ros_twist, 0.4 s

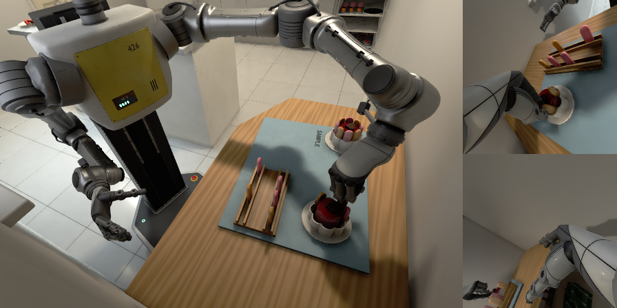R 357 -225 906, 81 59 4, 59 -81 -6, 104, tips 9 -10 133, 25 112 135, 7 113 135, -11 113 131. L 759 121 951, 21 -7 -98, 38 93 2, 1, tips 16 -38 135, 17 -63 136, 7 -47 74, -11 -45 66. Base. Camera 796 -245 1420, -52 46 -72, 73 67 -9

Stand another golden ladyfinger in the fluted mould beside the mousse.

right_twist: {linear: {x: 0.000, y: 0.000, z: 0.000}, angular: {x: 0.00, y: 0.00, z: 0.00}}
right_gripper: {position: 0.104}
right_thumb: {thumb_x: 0.000, thumb_y: 0.000, thumb_z: 0.000}
right_index: {index_x: 0.000, index_y: 0.000, index_z: 0.000}
right_middle: {middle_x: 0.000, middle_y: 0.000, middle_z: 0.000}
right_ring: {ring_x: 0.000, ring_y: 0.000, ring_z: 0.000}
left_twist: {linear: {x: 0.000, y: 0.000, z: 0.000}, angular: {x: 0.00, y: 0.00, z: 0.00}}
left_gripper: {position: 0.007}
left_thumb: {thumb_x: -0.003, thumb_y: 0.010, thumb_z: -0.002}
left_index: {index_x: -0.003, index_y: -0.009, index_z: -0.002}
left_middle: {middle_x: 0.000, middle_y: 0.000, middle_z: 0.006}
left_ring: {ring_x: 0.000, ring_y: 0.003, ring_z: 0.008}
cmd_vel: {linear: {x: 0.000, y: 0.000}, angular: {z: 0.000}}
